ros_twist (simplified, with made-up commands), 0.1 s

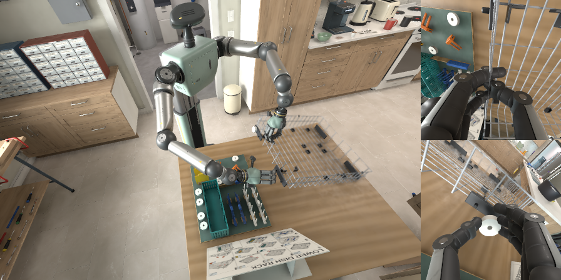R 759 -222 175, 55 75 -37, 75 -24 62, 24, tips 0 -24 145, 23 13 145, 0 18 147, -23 19 147. L 655 -43 209, 2 -32 -95, 59 77 -24, 0, tips 0 -3 140, 23 13 136, 0 -12 148, -23 3 144. Base. Camera 914 -732 1014, -49 45 -75, 75 66 -10

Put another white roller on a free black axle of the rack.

right_twist: {linear: {x: 0.043, y: -0.051, z: -0.014}, angular: {x: 0.73, y: 0.46, z: -0.50}}
right_gripper: {position: 0.009}
right_thumb: {thumb_x: 0.000, thumb_y: 0.000, thumb_z: 0.000}
right_index: {index_x: 0.000, index_y: 0.012, index_z: 0.000}
right_middle: {middle_x: 0.000, middle_y: 0.000, middle_z: 0.000}
right_ring: {ring_x: 0.000, ring_y: 0.000, ring_z: 0.000}
left_twist: {linear: {x: 0.000, y: 0.000, z: 0.000}, angular: {x: 0.00, y: 0.00, z: 0.00}}
left_gripper: {position: 0.000}
left_thumb: {thumb_x: 0.000, thumb_y: 0.000, thumb_z: 0.000}
left_index: {index_x: 0.000, index_y: 0.000, index_z: 0.000}
left_middle: {middle_x: 0.000, middle_y: 0.000, middle_z: 0.000}
left_ring: {ring_x: 0.000, ring_y: 0.000, ring_z: 0.000}
cmd_vel: {linear: {x: 0.000, y: 0.000}, angular: {z: 0.00}}
